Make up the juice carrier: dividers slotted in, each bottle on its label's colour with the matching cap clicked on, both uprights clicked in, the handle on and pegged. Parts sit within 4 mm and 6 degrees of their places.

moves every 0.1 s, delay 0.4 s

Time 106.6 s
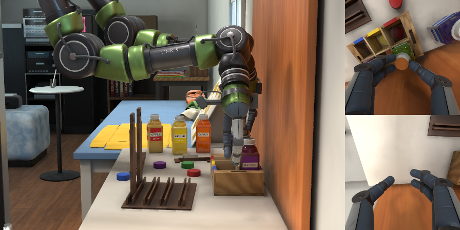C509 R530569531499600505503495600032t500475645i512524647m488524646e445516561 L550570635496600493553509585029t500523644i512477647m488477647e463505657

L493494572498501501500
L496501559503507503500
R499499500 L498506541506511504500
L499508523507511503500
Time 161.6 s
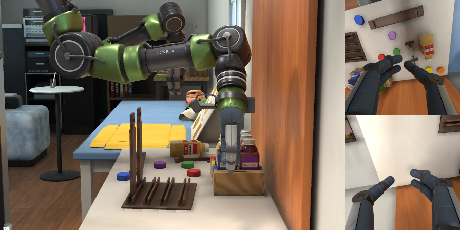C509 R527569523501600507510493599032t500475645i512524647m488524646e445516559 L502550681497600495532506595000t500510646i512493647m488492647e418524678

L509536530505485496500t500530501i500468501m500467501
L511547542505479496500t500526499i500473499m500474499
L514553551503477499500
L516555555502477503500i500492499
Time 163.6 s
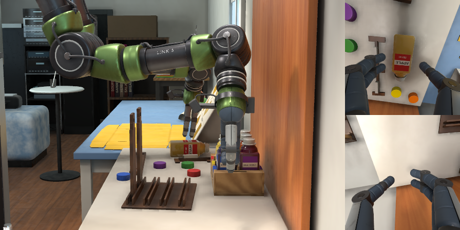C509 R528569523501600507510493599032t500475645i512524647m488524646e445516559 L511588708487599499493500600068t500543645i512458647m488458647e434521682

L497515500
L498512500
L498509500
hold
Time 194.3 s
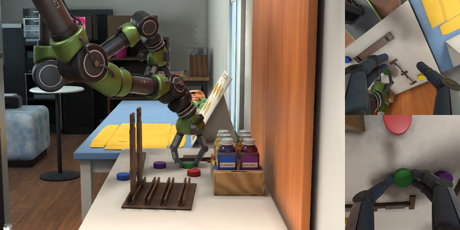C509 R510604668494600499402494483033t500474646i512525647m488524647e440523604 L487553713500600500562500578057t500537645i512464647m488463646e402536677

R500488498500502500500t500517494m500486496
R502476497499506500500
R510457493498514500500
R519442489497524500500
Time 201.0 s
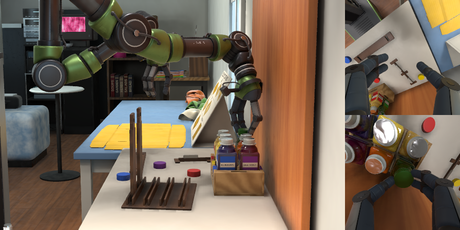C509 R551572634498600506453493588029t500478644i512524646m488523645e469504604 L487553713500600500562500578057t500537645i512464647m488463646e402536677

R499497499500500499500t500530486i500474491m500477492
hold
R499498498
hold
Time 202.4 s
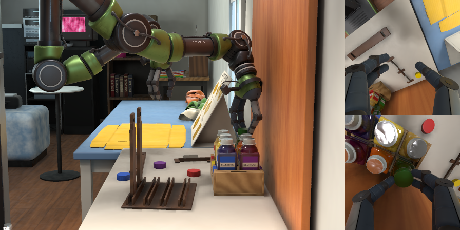C509 R550572634497600506453494588033t500476645i512526647m488526646e469504604 L495559714506600500558497581051t500534645i512466647m488465646e406537678

R477455459494494503500t500498500 L584532518494490506500
R467457443494489501500t500498500 L581535517495492505500
R458463431496484499500t500498500m500501500 L571541514496494501500
R452470424497482498500 L559545510498495497500
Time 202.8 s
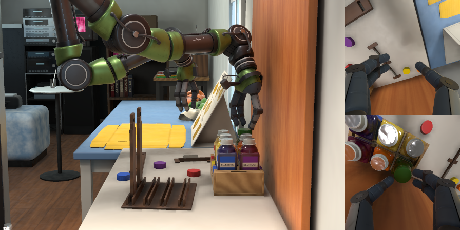C509 R550565633497600505452494588037t500474645i512528647m488528646e467506602 L519569720505600495546502589052t500535645i512466647m488466647e431534685

R447477421499481497500 L540541506499496494500
R445482421500483496500 L524532503500496493500
R443484422501486496500 L511520501
R443484423501492496500 L504510500501499496500
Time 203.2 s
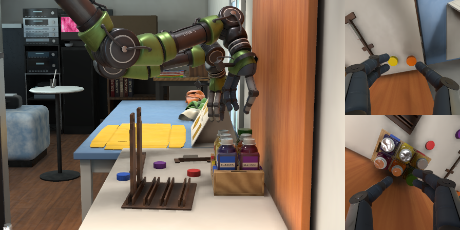C509 R541552616496600499443498582040t500471645i512528647m488528646e456520592 L544581725500599490538509592052t500535645i512466647m488466647e455524692

R446481424501499497500
R451479428501506499500
R462480439501510501500
R473483453500512503500
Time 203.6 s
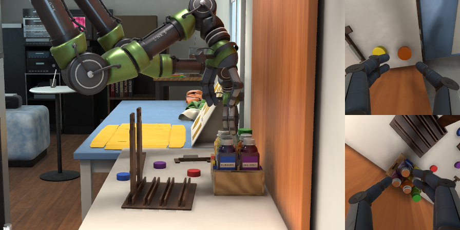C509 R525546593500600500429500571041t500471645i512528647m488529646e437531579 L553591727506599489535508593052t500535645i512466647m488466647e460521693

R485488471499509503500
R492493485 L499499500
hold
hold
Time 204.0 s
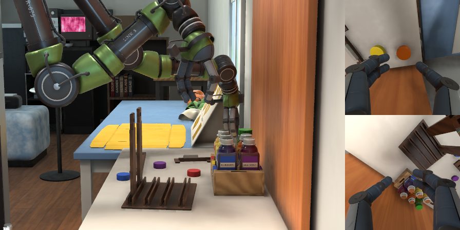C509 R511540571502600501433500574041t500471645i512528647m488529646e428534572 L553592727507599490535507593052t500535645i512466647m488466647e460521693

hold
hold
L499507499
L500514499500499500500
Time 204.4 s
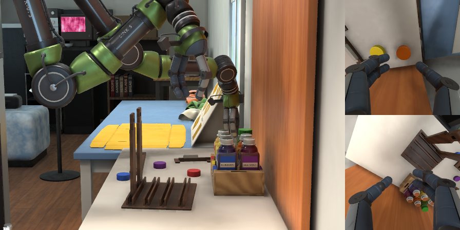C509 R509538566500600500438500578041t500470645i512528647m488529646e429534571 L553592727507599490535507593052t500535645i512466647m488466647e460521693

L500521499
L500523499
L499524499
L499522499
L499517499
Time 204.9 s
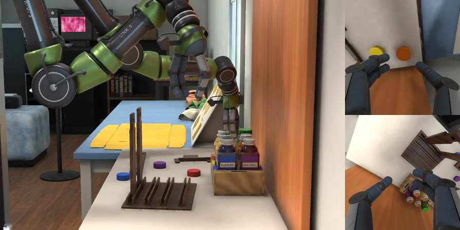C509 R509538566500600500438500578041t500470645i512528647m488529646e429534571 L553594727507599490535507593052t500535645i512466647m488466647e461520693

L498512500
hold
L498503500
hold
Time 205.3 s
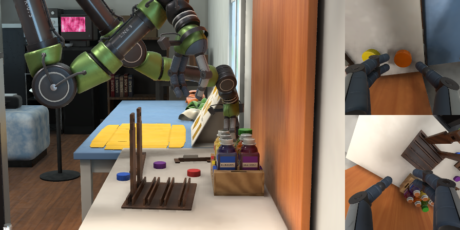C509 R509538566500600500438500578041t500470645i512528647m488529646e429534571 L553602727507599490535507594052t500535645i512466647m488466647e464518694

hold
hold
Lt500496501i500504500m500504500
L499500499i500505500m500505500
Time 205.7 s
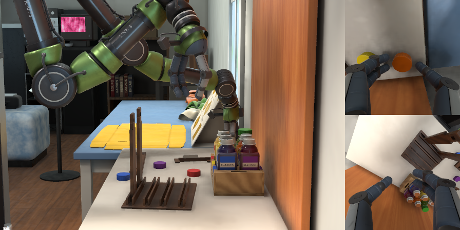C509 R508538566500600500438500578041t500470645i512528647m488529646e429534571 L553604727508599490535507594051t500535645i512466647m488466647e464518694

Lt500496500i500505500m500505500
Lt500495500i500505500m500505500
Lt500495500i500505500m500505500
Lt500495500i500505500m500505500
Lt500495500i500505500m500505500
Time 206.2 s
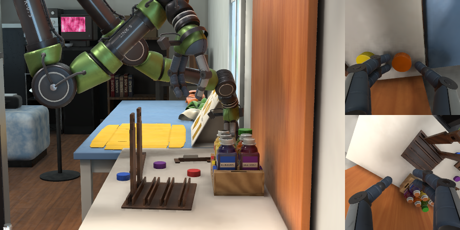C509 R509538566500600500438500578041t500470645i512528647m488529646e429534571 L553604727508599491535506594045t500533646i512470647m488470647e464518694

Lt500495500i500505500m500505500
Lt500495500i500505500m500505500
Lt500499500i500501500m500501500
Lt500491497i500506498m500505498
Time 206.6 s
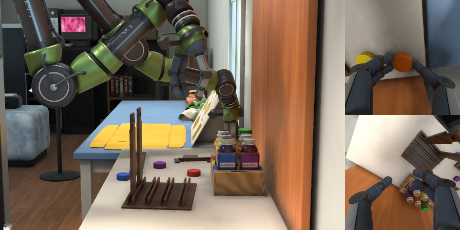C509 R509538566500600500438500578041t500470645i512528647m488529646e429534571 L553604727508599491535506594035t500528646i512476647m488476647e464518694

Lt500483494i500512496m500511496
L498499499499500500500t500477491i500517494m500516494
L498489498t500479492
L497477494498499500500t500480493i500518494m500517495
L497462481496497500500m500517494
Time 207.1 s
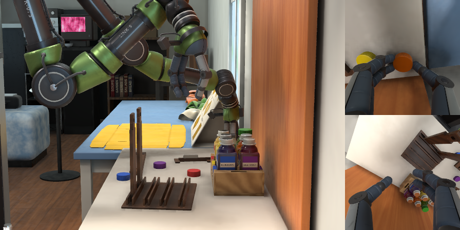C509 R509538566500600500438500578041t500470645i512528647m488529646e429534571 L553604727508599490535506594031t500526645i512477647m488478646e464518694

L496452466495495500500
L497447448495495499500
L497447436497495499500
L498450426499496499500
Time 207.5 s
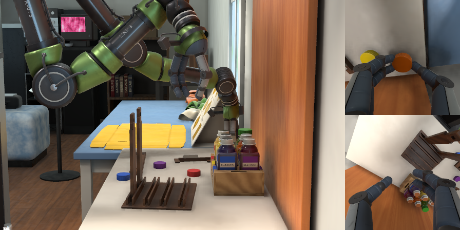C509 R509538566500600500438500578041t500470645i512528647m488529646e429534571 L553599725508599489534508594029t500524644i512477647m488478646e462520693

L498454422501497499500
L499458418502498499500
L498462417503499499500
L498465415504500498500
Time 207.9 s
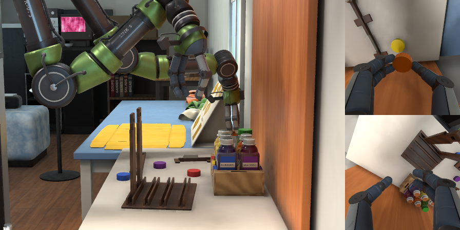C509 R508538566500600500438500578041t500470645i512528647m488529646e429534571 L552584708510598486529511595029t500524644i512477647m488478646e456524686

L497468414506500498500
L496471413506502498500
L495475412507503498500
L493479411507505498500
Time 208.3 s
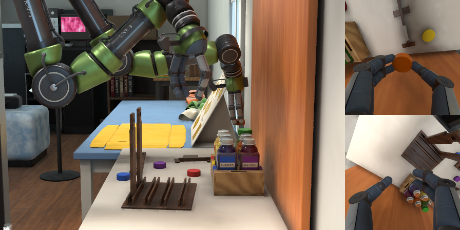C509 R509538566500600500438500578041t500470645i512528647m488529646e429534571 L552571683511599489527508596029t500524644i512477647m488478646e455525677

L492483410508508498500
L490490411508511498500
L490496413508514498500
L490503423508516498500
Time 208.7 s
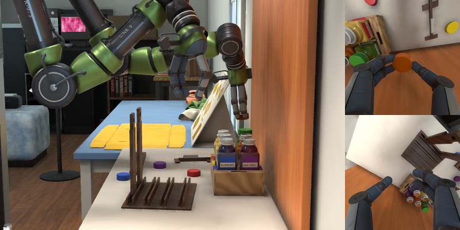C509 R509538566500600500438500578041t500470645i512528647m488529646e429534571 L552563656514599496530500595029t500524644i512477647m488478646e457523665

L492508436507516498500
L494511458505513499500
L496511477503509500500
L498509491
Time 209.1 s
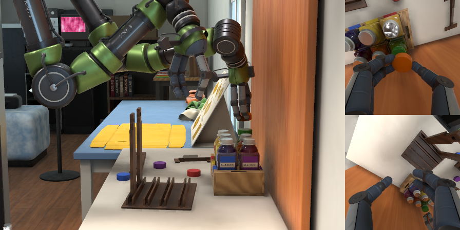C509 R509538566500600500438500578041t500470645i512528647m488529646e429534571 L549561629515599503542490590029t500524644i512477647m488478646e458519653

L499505498
hold
hold
hold
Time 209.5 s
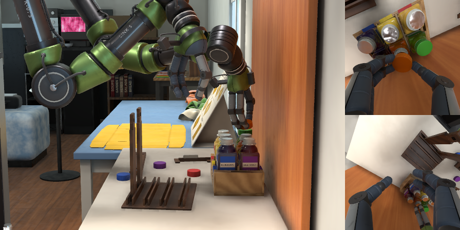C509 R509538566500600500438500578041t500470645i512528647m488529646e429534571 L548565619516598507552486584029t500524644i512477647m488478646e457518648

hold
hold
L499499502
hold
Lt500481494i500518493
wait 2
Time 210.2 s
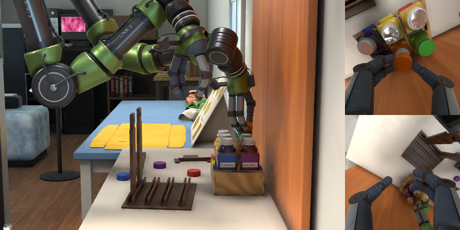C509 R509538566500600500438500578041t500470645i512528647m488529646e429534571 L548565618516598506552486584029t500524644i512477647m488478646e457518648

L499500501
L499503501
L499505500
L499506500
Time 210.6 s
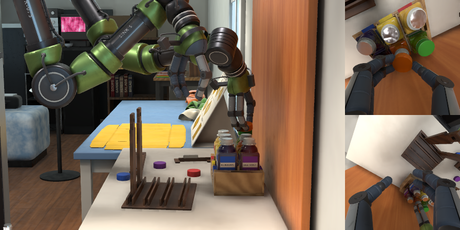C509 R509538566500600500438500578041t500470645i512528647m488529646e429534571 L548565619516598506552486584029t500525645i512478646m488479646e457518648

L499506500
L499506500
L499506500
L499505501
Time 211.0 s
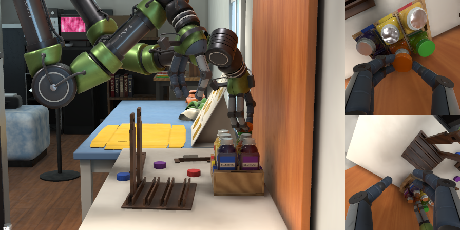C509 R509538566500600500438500578041t500470645i512528647m488529646e429534571 L548567619516598506552486584029t500525645i512478646m488479646e457518648

L500503503
L501501504
L502500504
L501500504
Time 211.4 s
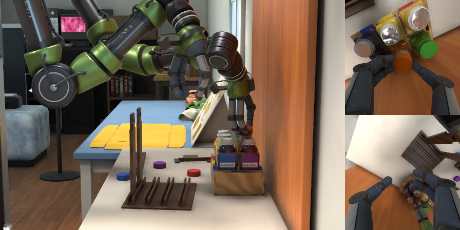C509 R509538566500600500438500578041t500470645i512528647m488529646e429534571 L548569619516598506552486584029t500525645i512478646m488479646e457518648

L499500505498500501500
L499500504497500502500
L499500504495500503500
L501500502494500504500
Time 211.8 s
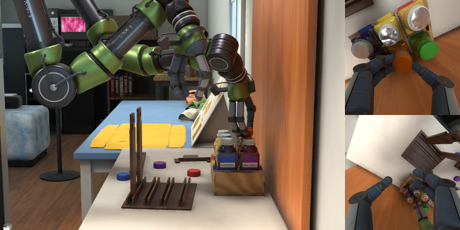C509 R509538566500600500438500578041t500470645i512528647m488529646e429534571 L549569619516598506552486584029t500525645i512478646m488479646e457518648

L502500501492500504500
L502501501492500505500
L500501502492500505500
L499502502492500505500
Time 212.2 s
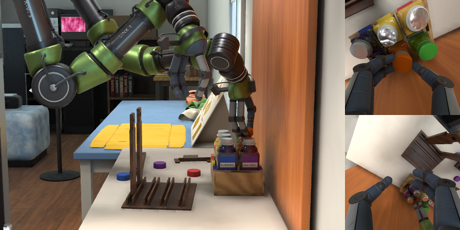C509 R509538566500600500438500578041t500470645i512528647m488529646e429534571 L549570620514599503553490584029t500525645i512478646m488479646e458518649

L498503501493500504500
L499503501495500503500
L499502501
hold
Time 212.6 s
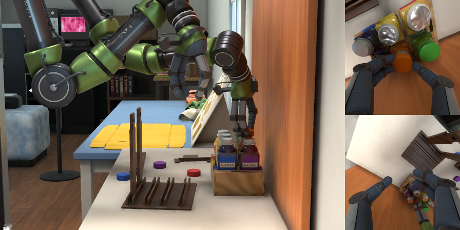C509 R509538566500600500438500578041t500470645i512528647m488529646e429534571 L549570620509599495553500585029t500525645i512478646m488479646e459517651

L499500501499500500500
hold
hold
hold
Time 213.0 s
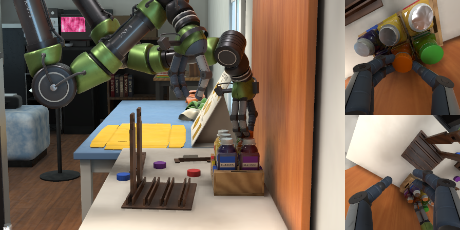C509 R509538566500600500438500578041t500470645i512528647m488529646e429534571 L549571620506599490553506585029t500525645i512478646m488479646e460517652

L499500501t500473489i500523490m500522491
L498502500t500471488i500525490m500524490
L498505500
L498506500
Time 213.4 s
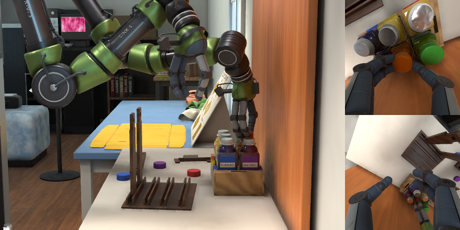C509 R509538566500600500438500578041t500470645i512528647m488529646e429534571 L549571620506599489553506585029t500525645i512478646m488479646e460518652

L499507501
L499509501
L499510501
L498512501
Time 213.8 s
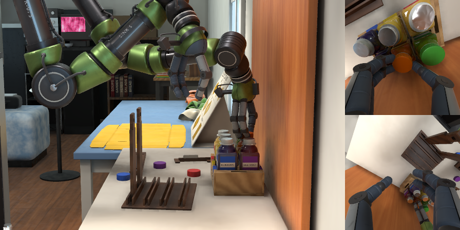C509 R508538566500600500438500578041t500470645i512528647m488529646e429534571 L549572620506599489553506585029t500525645i512478646m488479646e460518652

L500500501500500500500
L499500501t500471486i500524491m500523491
L499500501
hold
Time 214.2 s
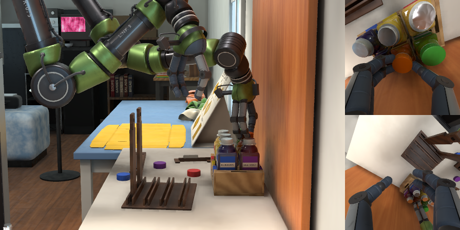C509 R508538566500600500438500578041t500470645i512528647m488529646e429534571 L549572620506599489553506585028t500524644i512478646m488479646e460517652

hold
hold
L498498501500500501500
L498496501
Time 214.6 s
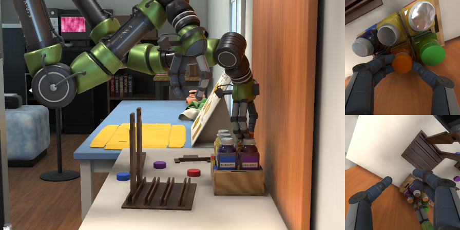C509 R509538566500600500438500578041t500470645i512528647m488529646e429534571 L549572620506599489553506585028t500524644i512478646m488479646e460517652

hold
hold
Lt500472488
hold
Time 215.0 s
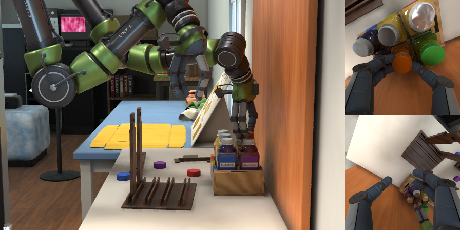C509 R509538566500600500438500578041t500470645i512528647m488529646e429534571 L549572620506599489553507585028t500524644i512478646m488479646e460517652

hold
hold
hold
L499501500
L499503500
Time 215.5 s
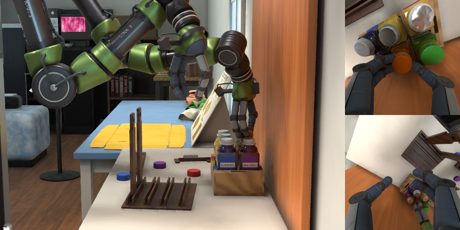C509 R509538566500600500438500578041t500470645i512528647m488529646e429534571 L549571620505599489553507585028t500524644i512478646m488479646e460517652

L499505500
L499506501
L498507501
L498508501
L498510501
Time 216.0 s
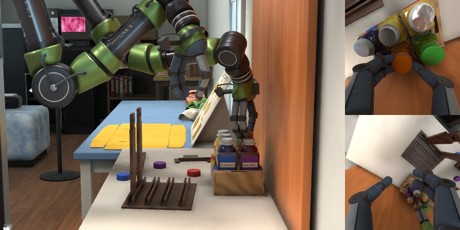C509 R509538566500600500438500578041t500470645i512528647m488529646e429534571 L549572620505599489553507585028t500524644i512478646m488479646e460517652

L498512501
L498514501
L498516501
L500500500500500500500
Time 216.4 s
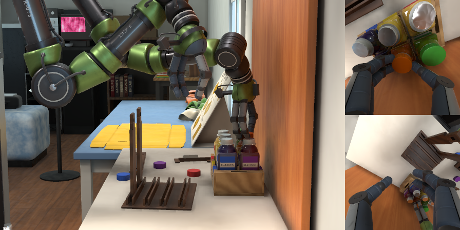C509 R508538566500600500438500578041t500470645i512528647m488529646e429534571 L549572620506599489553507585028t500524644i512478646m488479646e460517652

L499500501
hold
hold
hold
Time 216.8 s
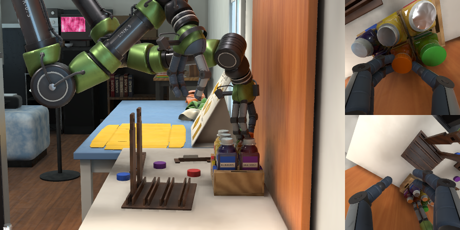C509 R508538566500600500438500578041t500470645i512528647m488529646e429534571 L549573620506599489553506585028t500524643i512478646m488479646e461517652

hold
L498500501
L498498501
L498496501
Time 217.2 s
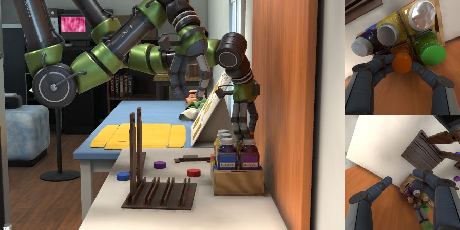C509 R509538566500600500438500578041t500470645i512528647m488529646e429534571 L549573620506599489553507585028t500524644i512477646m488479646e460517652

hold
L498496501500501500500
hold
hold
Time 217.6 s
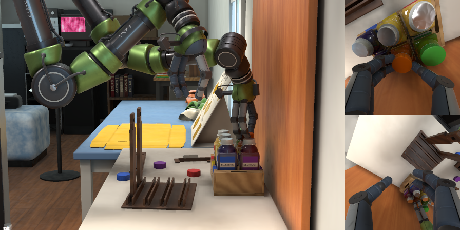C509 R509538566500600500438500578041t500470645i512528647m488529646e429534571 L549572620506599489553507585028t500524644i512477646m488479646e460518652

hold
hold
Lt500485495i500513496m500512496
L499499500t500501500i500501500m500501500
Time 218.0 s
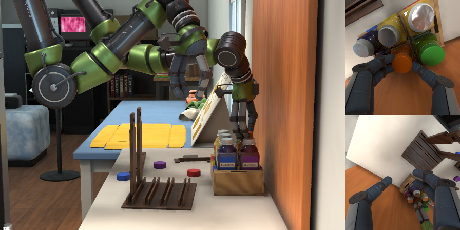C509 R509538566500600500438500578041t500470645i512528647m488529646e429534571 L549572620506599489553507584028t500524644i512477646m488479646e460518652

Lt500501500i500499500m500499500
Lt500502500i500497500m500497500
Lt500502500i500496500m500496500
Lt500504500i500495500m500493500
Lt500505501i500495500m500493500
Lt500505501i500497500m500496500
L499500501t500502501
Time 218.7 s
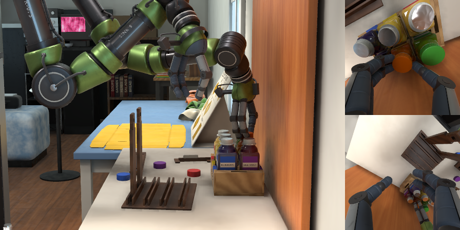C509 R509538566500600500438500578041t500470645i512528647m488529646e429534571 L549572620506599489553507584035t500527644i512475646m488476647e460518652

hold
L499494501
L499484501
L497476503501500501500
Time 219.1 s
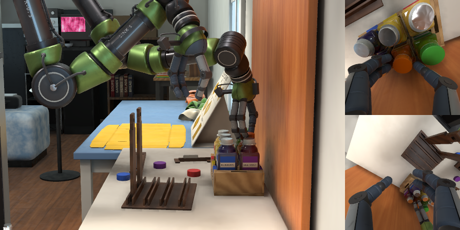C509 R509538566500600500438500578041t500470645i512528647m488529646e429534571 L549572620506599489553507584046t500532645i512470646m488469647e460518652

L493475506504500503500
L482480515506498505500
L467486528506495505500
L453493541504492504500
L441500552503491503500
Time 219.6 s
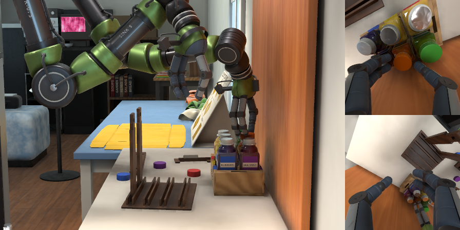C509 R509538566500600500438500578041t500470645i512528647m488529646e429534571 L549568620505599489553506584045t500532645i512470646m488469647e460517652

L435507557501491502500
L432514559500492501500
L431521558499494499500
L430526555499496498500
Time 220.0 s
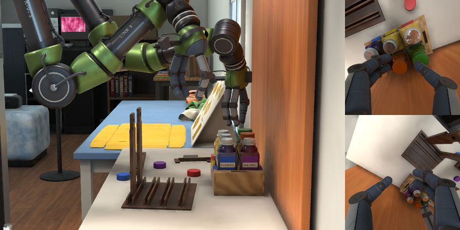C509 R509538566500600500438500578041t500470645i512528647m488529646e429534571 L539563629501600495549504587045t500532645i512470646m488469647e452524657

L431531553499497497500
L431536549500498496500
L435541545500498498500
L442546539500497502500
